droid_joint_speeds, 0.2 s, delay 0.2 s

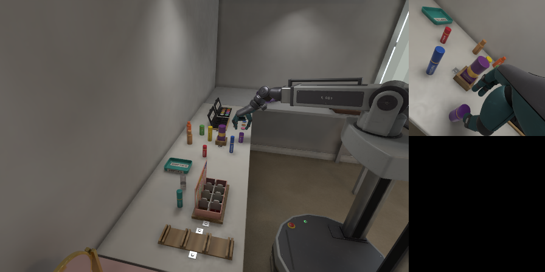R joints 34 80 32 29 -53 -51, 579 -252 880, 1 1 -100, 100 9 1, 44, tips 15 19 122, 24 78 123, 6 77 123, -8 31 78, -18 32 70. Torso joints 670. Base. Camera 602 887 1391, 15 -88 -46, -98 -18 2

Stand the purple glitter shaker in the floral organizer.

[0.00, 0.00, 0.001, -0.01, 0.00, 0.00, 0.52, 0.000, 0.000, 0.000, 0.000, 0.000, 0.000, 0.000, 0.000, 0.000, 0.000, 0.000, 0.000, 0.000, 0.000, 0.000, 0.000, 0.000, 0.000, 0.00]
